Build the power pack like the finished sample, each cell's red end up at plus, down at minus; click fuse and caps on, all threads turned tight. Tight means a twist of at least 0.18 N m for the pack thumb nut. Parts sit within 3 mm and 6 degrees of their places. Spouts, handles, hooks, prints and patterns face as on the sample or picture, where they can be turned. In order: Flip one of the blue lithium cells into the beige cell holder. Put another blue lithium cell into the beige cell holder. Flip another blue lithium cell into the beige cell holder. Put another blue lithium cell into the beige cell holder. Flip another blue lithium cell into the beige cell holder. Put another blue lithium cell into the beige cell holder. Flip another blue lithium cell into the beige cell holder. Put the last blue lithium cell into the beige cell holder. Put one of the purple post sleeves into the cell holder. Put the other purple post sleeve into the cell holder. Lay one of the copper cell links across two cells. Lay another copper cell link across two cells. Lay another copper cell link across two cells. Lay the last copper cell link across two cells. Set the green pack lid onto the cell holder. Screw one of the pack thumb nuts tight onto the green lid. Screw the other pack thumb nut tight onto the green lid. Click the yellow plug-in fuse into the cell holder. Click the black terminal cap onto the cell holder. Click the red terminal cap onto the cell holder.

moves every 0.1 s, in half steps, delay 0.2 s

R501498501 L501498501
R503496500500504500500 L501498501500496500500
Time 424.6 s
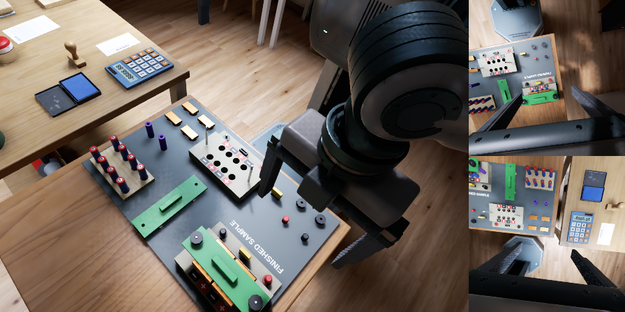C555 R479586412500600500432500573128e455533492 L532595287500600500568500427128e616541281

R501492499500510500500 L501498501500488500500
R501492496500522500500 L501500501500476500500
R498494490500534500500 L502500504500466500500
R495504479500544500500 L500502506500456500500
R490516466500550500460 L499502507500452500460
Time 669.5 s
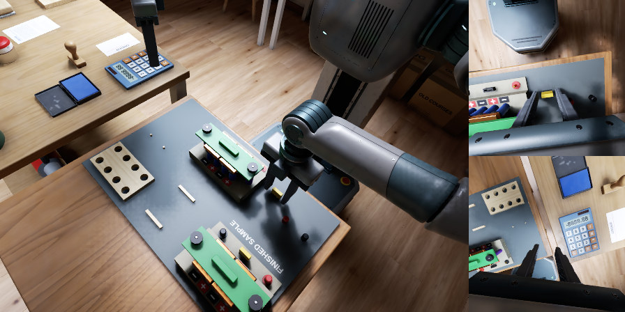C555 R457619408500600500469500595042e451549493 L541659333500600500570500429045e605578279

hold
L501494501
L501478501
L501456501
L500424503
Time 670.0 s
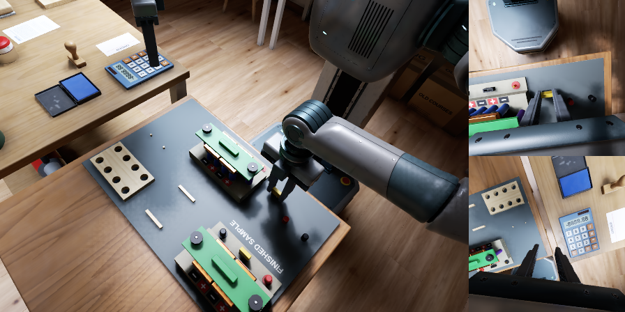C555 R457619408500600500469500595042e451549493 L541658333500600500570500429028e606577279

L497400506e496434502
L492394514e487430505
L484402529
L470430554
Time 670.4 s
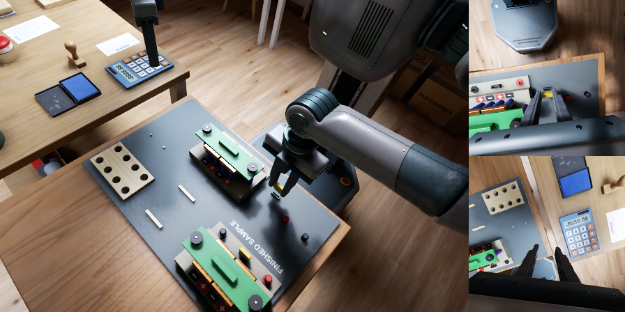C555 R457619408500600500469500595042e451549493 L540647333500600500570500429028e605569279

L455458576
L442492596
L434518608
L433538612
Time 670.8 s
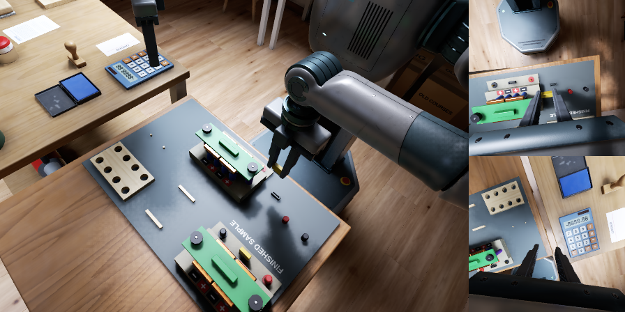C555 R457619408500600500469500595042e451550493 L535637341500600500570500429028e594563284

L435550609
L447558590
L462560568e431540543
L478552542
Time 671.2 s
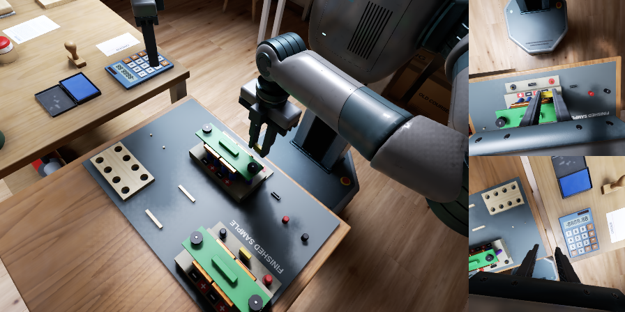C555 R457619408500600500469500595042e451550493 L525643358501600500570499429028e576568293

L490538520
L498524509
hold
L501506501
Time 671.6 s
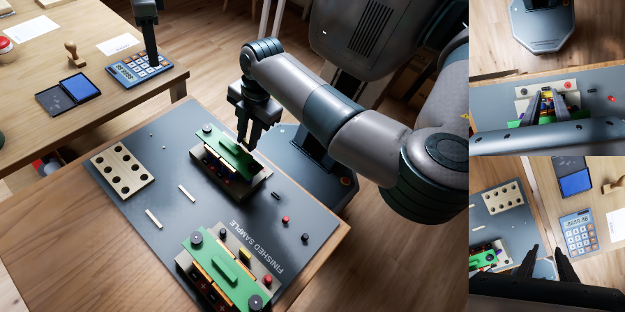C555 R457619408500600500469500595042e451549492 L521650364500600500570500429028e570573297

hold
hold
hold
hold
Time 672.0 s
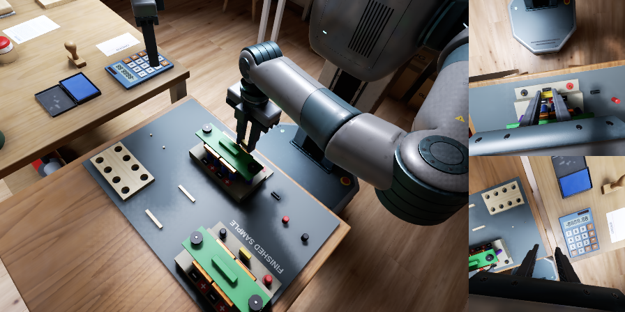C555 R457619408500600500469500595042e451549493 L521652365500600500570500429028e570573297

L503502500
L503506500
L504512501
L501518501
L501518501
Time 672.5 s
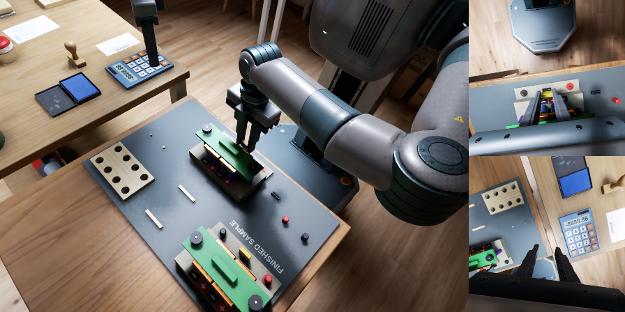C555 R457619408500600500469500595042e451549493 L521653365500600500570500429028e570574297

L501516501
L503510500
hold
hold
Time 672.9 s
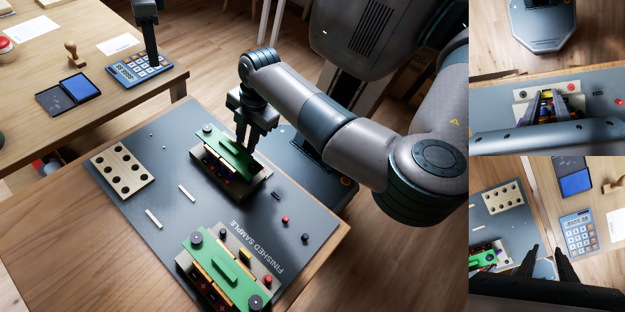C555 R457619408500600500469500595042e451549493 L521655365500600500570500429028e570575297

hold
L503510500
L503518500
L503522500
L503524500
L503524500
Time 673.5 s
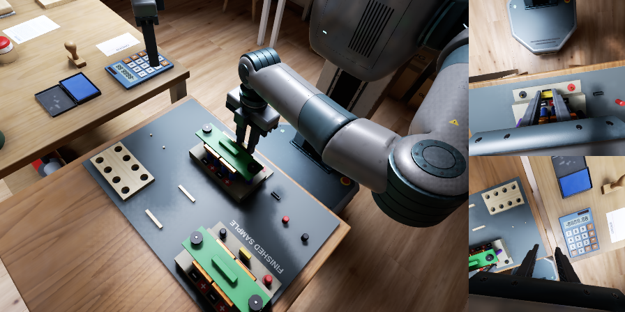C555 R457619408500600500469500595042e451549493 L521656365500600500570500429028e570576297

hold
hold
hold
L503510500
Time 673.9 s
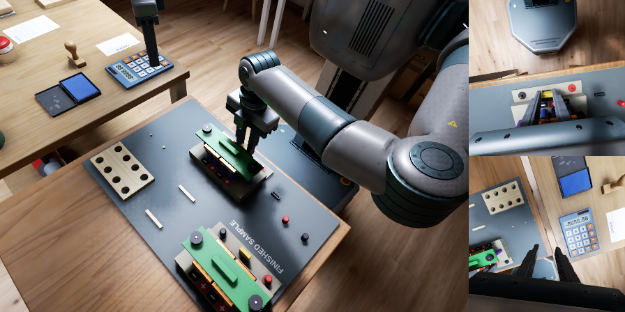C555 R457619408500600500469500595042e451549492 L521657365500600500570500429028e570577297

L503504500
L503500500
L503496500
L503494500
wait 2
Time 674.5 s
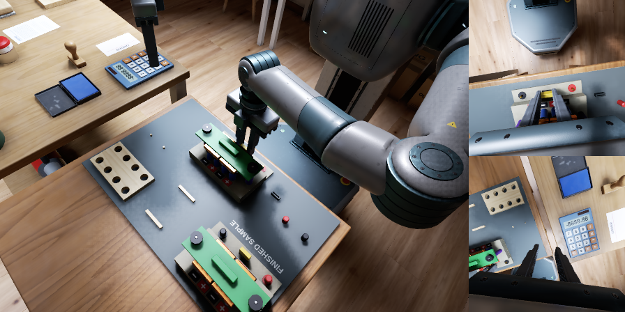C555 R457619408500600500469500595042e451549493 L521657365500600500570500429028e570577297

hold
L501494501500498500514
hold
hold
L503500500500500500500
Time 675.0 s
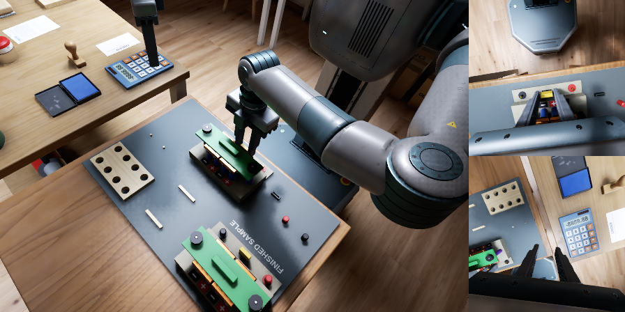C555 R457619408500600500469500595042e451549493 L521656365500600500571500429042e570576297

L503490500
L504468498
L505440494
L511414485
L521408468500500500490
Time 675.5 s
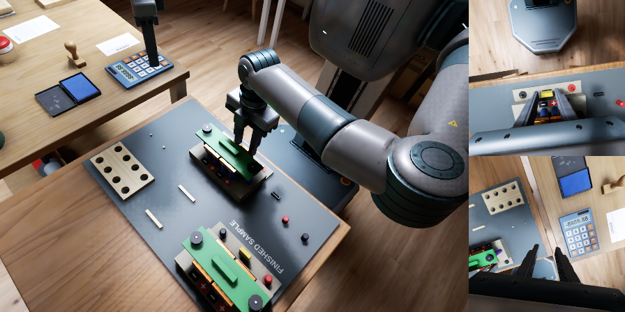C555 R457619408500600500469500595042e451549493 L521654365500600500571500429042e570574297

L539414443
L554434414e590458447
L568456394e616470436
L576476379
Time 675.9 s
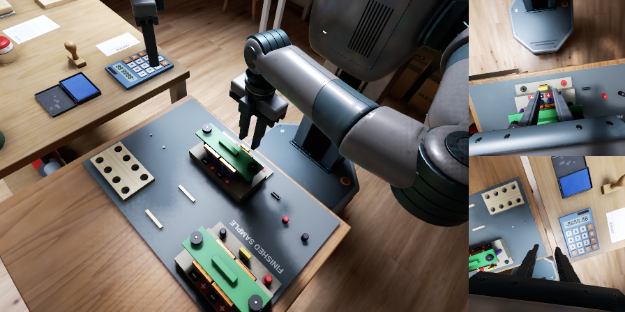C555 R457619408501600500469500595042e451549493 L524641359500600500571500429032e578566292

L580492372
L581502371
L581510371
L581516371e643514463
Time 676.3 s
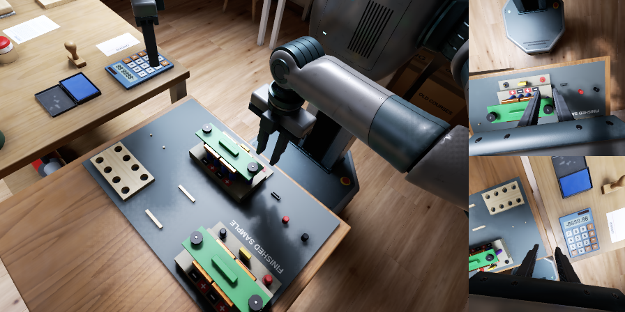C555 R457619408500600500469500595042e451549493 L535637341500600500571501429032e599564282

L581522371e640516471
L577532375e634520479
L571544384e618526486
L560558405
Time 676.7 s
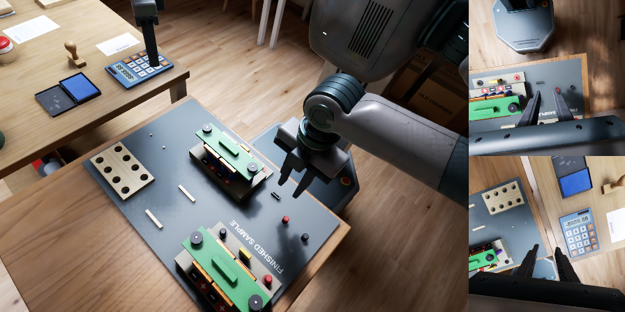C555 R457619408500600500469500595042e451549493 L547640321500600501570501429032e622567276

L542570433
L527566459
L515554481
L507536493
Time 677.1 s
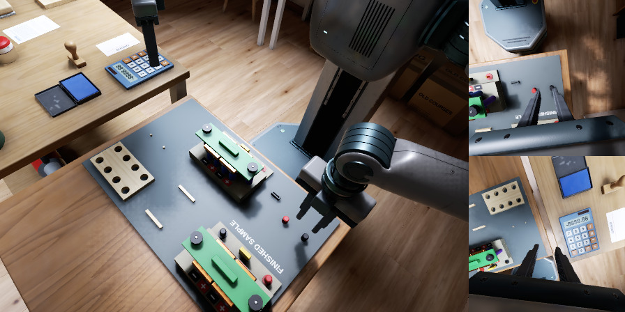C555 R457619408500600500469500595042e451549493 L555649307500600501571501429032e634572275

L501520499
L501510501
hold
hold
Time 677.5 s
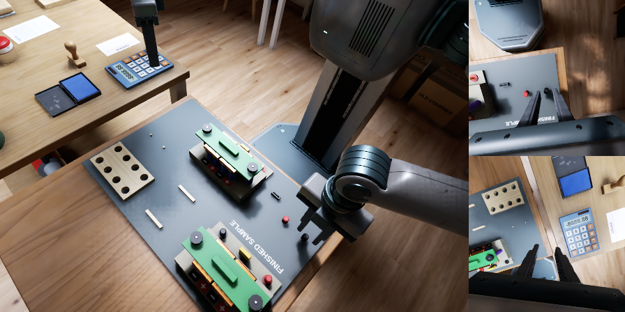C555 R457619408500600500469500595042e451549493 L556655305500600500571500429032e635575275

hold
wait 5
L499506501
L497516503
L497526503
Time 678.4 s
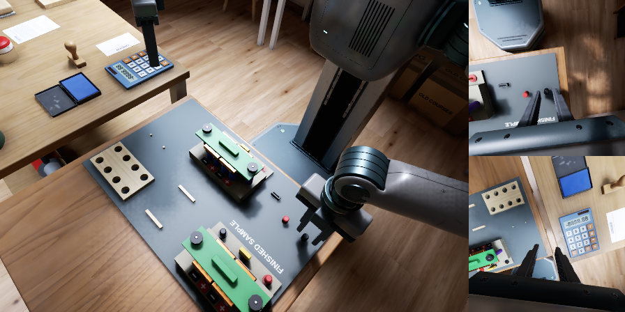C555 R457619408500600500469500595042e451549493 L556655305500600500571500429032e635575275

L497528503
L499526501
L501520501
hold
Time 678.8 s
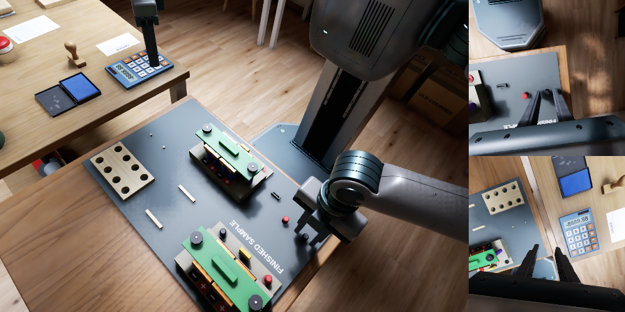C555 R457619408500600500469500595042e451549493 L556659305500600500571500429032e634577275

L501506501
hold
L501500501
hold
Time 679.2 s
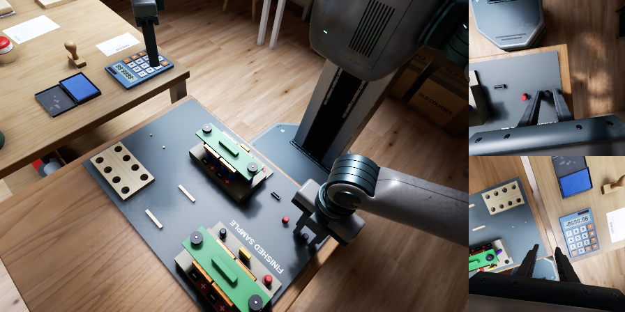C555 R457619408500600500469500595042e451549493 L556661305500600500571500429032e634578275

L501498501500500500468
hold
hold
hold
